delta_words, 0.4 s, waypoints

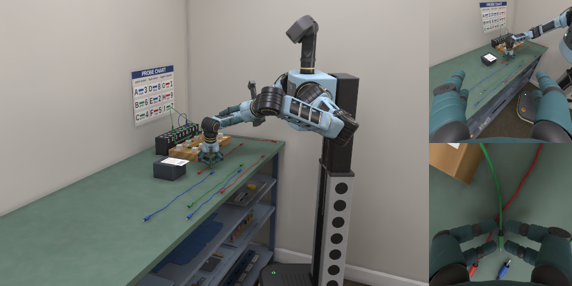R -20 667 1890, 0 97 24, 100 -1 5, 10, tips 19 -13 109, 19 13 108, -19 13 109, -19 -13 108. L 91 293 1297, -31 40 86, 94 0 33, 112, tips 19 66 131, 19 -66 131, -19 -66 131, -19 66 131. Base. Camera 685, 0 28 96, 100 0 0

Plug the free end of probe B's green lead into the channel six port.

R right 1 down 22 away 3 tipaway 1 close 5t500501499i500499500m500498499r500501500 L right 0t500500500
